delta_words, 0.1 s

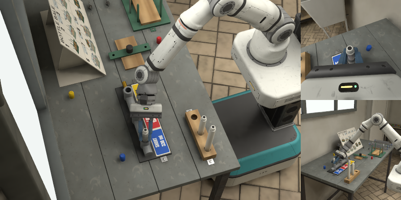R 5 1530 794, -2 60 -80, -100 0 2, 21. Base. Camera 1617, 1 85 53, 100 -1 0

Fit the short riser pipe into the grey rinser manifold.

R up 2 away 1 open 24
